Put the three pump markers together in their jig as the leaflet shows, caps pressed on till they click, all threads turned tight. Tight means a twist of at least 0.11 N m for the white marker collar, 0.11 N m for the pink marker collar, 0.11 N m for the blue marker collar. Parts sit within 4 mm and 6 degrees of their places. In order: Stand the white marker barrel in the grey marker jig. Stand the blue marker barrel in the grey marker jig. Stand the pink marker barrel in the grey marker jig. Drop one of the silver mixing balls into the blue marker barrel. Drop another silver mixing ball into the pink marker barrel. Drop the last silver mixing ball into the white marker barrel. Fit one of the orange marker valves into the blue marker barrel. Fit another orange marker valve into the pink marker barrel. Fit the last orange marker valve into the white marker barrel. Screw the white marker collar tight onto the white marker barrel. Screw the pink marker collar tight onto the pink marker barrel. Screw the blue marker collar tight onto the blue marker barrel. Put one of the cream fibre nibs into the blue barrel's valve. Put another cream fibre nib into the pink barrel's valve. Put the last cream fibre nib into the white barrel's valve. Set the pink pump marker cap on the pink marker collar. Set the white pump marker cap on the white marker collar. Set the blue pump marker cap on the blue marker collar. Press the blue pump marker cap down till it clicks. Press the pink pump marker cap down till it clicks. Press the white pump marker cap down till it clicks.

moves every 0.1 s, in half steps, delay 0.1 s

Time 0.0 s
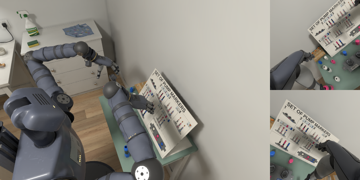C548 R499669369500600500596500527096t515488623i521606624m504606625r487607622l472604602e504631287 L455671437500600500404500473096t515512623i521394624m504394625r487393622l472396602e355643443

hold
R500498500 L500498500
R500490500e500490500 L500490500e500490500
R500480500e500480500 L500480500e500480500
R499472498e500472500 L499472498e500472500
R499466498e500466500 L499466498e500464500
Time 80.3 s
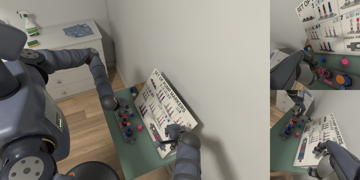C548 R534683337500600500493500600045t515516624i523577625m506577625r490540566l478540560e512617241 L479702391496600499456497410009t516468625i524444626m506443625r490457556l478459551e436639440

hold
hold
hold
hold
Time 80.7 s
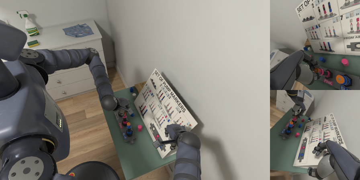C548 R534683337500600500493500600045t515516624i523577625m506577625r490540566l478540560e512617241 L479702391496600499456497410009t516468625i525444626m506444625r490457556l478459551e436639440

hold
hold
hold
hold
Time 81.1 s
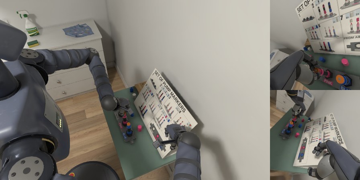C548 R534683337500600500493500600045t515516624i523577625m506577625r490540566l478540560e512617241 L479702391496600499456497410009t516468625i525444626m506444625r490457556l478459551e436639440

hold
hold
hold
hold
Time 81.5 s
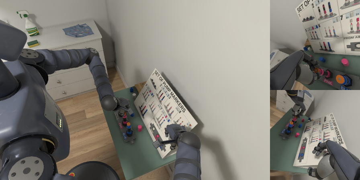C548 R534683337500600500493500600045t515516624i523577625m506577625r490540566l478540560e512617241 L479702391496600499456497410009t516468625i525444626m506444625r490457556l478459551e436639440

Lt499488497
hold
Lt499491498i499503499m500506497
L498502501t500497499i500501500m500502499
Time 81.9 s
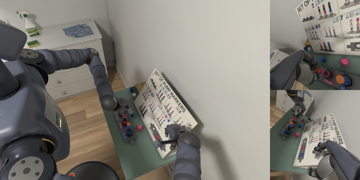C548 R534683337500600500493500600045t515516624i523577625m506577625r490540566l478540560e512617241 L479702391496600499456497410009t516468625i524444626m506444625r490457556l478459551e436639440

Lt500501500i500499500m500499500
Lt500502500i500497500m500498500
L500502500t500503500i500496500m500496500
Lt500504500i500494500m500494500
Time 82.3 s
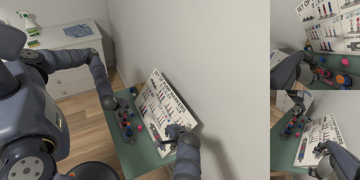C548 R534683337500600500493500600045t515516624i523577625m506577625r490540566l478540560e512617241 L479703391496600499456497410012t516470625i525443626m506442626r490457556l478459551e436639440

Lt500511500i500486500m500486500r500500503l500501504
L500494500t500508500i499487500m500487500r500501504l500501503
L500488500r500504505l501502506
L500474506m500497500r500502505
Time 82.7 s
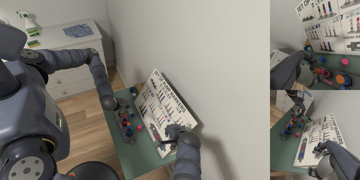C548 R534683337500600500493500600045t515516624i523577625m506577625r490540566l478540560e512617241 L479702391496600499456497410034t516479625i524430626m506429625r490457559l478459554e436639440

L502462517500502500500r500500504l501501504e493472519
L505460549499512498500r500499503e470452542
L507466579499524498500r500500502e440438559
L507478594500530497500
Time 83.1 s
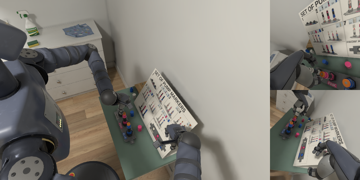C548 R534683337500600500493500600045t515516624i523577625m506577625r490540566l478540560e512617241 L479695396497600499452497412039t515480625i524427626m506426626r490459564l479461559e433633445

L508488601500534497500r500500501
L511496602502534499500r500500501
L516500599502534499500
L525508597499534498500
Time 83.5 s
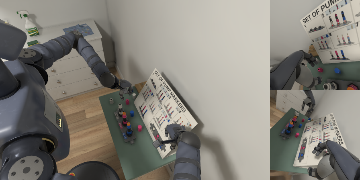C548 R534683337500600500493500600045t515516624i523577625m506577625r490540566l478540560e512617241 L482692418497600500432498426039t516480625i524427626m506426626r490460566l479461559e414621457

L534512595499532498500e452474512
L544518591500530497500e477480507
L552524585500528497500e501488502
L561528574499526498500
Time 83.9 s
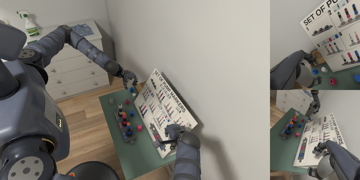C548 R534683337500600500493500600045t515516624i523577625m506577625r490540566l478540560e512617241 L489695439498600500416499445039t516480625i524427626m506426626r490460566l479461559e403615460

L569534568499528498500
L573538561500528497500
L574540555500526497500
L571542549499522498500
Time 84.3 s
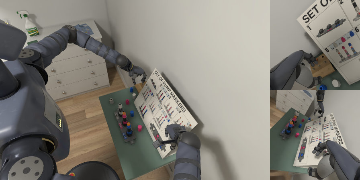C548 R534683337501600500493500600045t515516624i523577625m506577625r490540566l478540560e512617241 L503702454499600500407499464039t516480625i524427626m506426626r490460566l479461559e411616459

L569542546500518500500
L562544542502510499500
L553548534
L533546520
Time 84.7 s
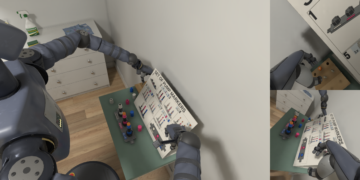C548 R534683337500600500493500600045t515516624i523577625m506577625r490540566l478540560e512617241 L518711465500600500403499476039t516480625i524427626m506426626r490460566l479461559e427621452

L516538507
L510522502i500500499
Lm500495500
Lm500494500
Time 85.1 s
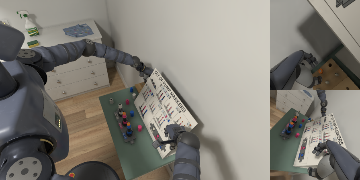C548 R533683337501600500493500600045t515516624i523577625m506577625r490540566l478540560e512617241 L522718468501600501403501476036t516480625i524427626m507431625r490460566l479461559e433629447

Lm500492500
R504502502 L509508495t499495499i500502500m500500501
L512518495t499493499i500504500m500503501
L513530494m499503501
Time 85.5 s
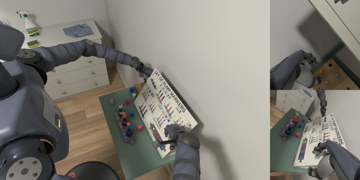C548 R533683337501600500493500600045t515516624i523577625m506577625r490540566l478540560e512617241 L522718469502600501403502476034t515479625i524427625m507433624r490460566l479461559e432630447

L510536494t500496500i500504500m500504500
L506532492t500497500i500504500m500504500
L503522492t500497500i500504500m500503501
L502514493t500496500i500504500m500503501
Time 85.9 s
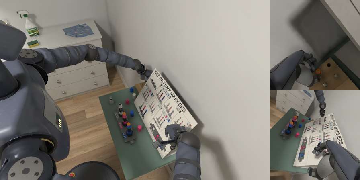C548 R534683337501600500493500600045t515516624i523577625m506577625r490540566l478540560e512617241 L524724469501600501403501476020t515473624i524432625m506442624r490460566l479461559e435635443

Lt500501500i500504500m500504500
Li500504500m500505500
L499502496498500501500i500504500m500500499
Li500504500m500499500
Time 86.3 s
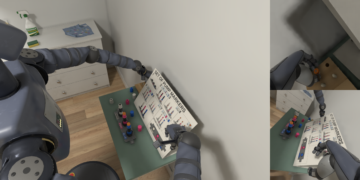C548 R534683337500600500493500600045t515516624i523577625m506577625r490540566l478540560e512617241 L524726468500600500403500476017t515474624i524437625m506445626r490460566l479461559e436636441

Li500504500
Li500504500
Li500504500
L500496500i500505500
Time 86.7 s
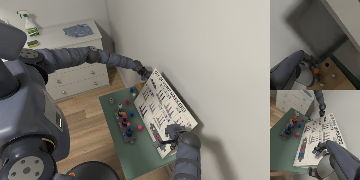C548 R534683337500600500493500600045t515516624i523577625m506577625r490540566l478540560e512617241 L524726468500600500403500476015t515474624i524442625m506444625r490460566l479461559e436637441

L500480500i500505500e499476514
L497458500t500498500i500502500m500501500
L478440493500506500500t501493499i499501499m500503499r500500499
L452432481500514500500t501492499r500500497l500500498
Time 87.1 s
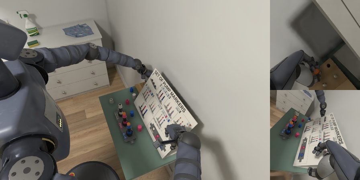C548 R534683337500600500493500600045t515516624i523577625m506577625r490540566l478540560e512617241 L524722468500600500403500476014t514474624i524446626m506444626r490460566l479461559e435632444

L427438470498524501500i499502499
L414452461498534501500t501493498i499504498m499503498r500500497l501500497
R498500501 L407462456498538501500t501492498i499505498m499504498r500500497e405466537
L407466453497538500500t501491498r500500497l501499498e406470528
